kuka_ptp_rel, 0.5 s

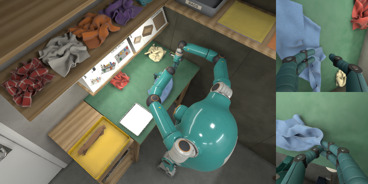R joints 41 76 -29 84 -84 89 -83, 441 -427 87, -5 28 -96, 10 -95 -29, 0, tips 0 -4 146, 12 6 149, -12 0 145. L joints 103 -3 -81 60 -112 77 82, 470 -222 110, 38 -5 -92, 92 -9 39, 36, tips 0 27 146, 12 -26 146, -12 -26 147. Torso joints 476. Base. Camera 63 584 1422, 31 -41 -86, -79 -62 1

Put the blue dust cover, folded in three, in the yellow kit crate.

L: PTP_REL {A1 -0.97, A2 0.37, A3 -10.61, A4 18.03, A5 -18.27, A6 -0.12, A7 19.39}
L: GRIP(33.8)
L: SET_thumb({thumb_x 0.0, thumb_y -1.3, thumb_z -0.5})
L: SET_index({index_x 0.0, index_y 0.9, index_z 0.2})
L: SET_middle({middle_x 0.0, middle_y 1.2, middle_z -0.5})
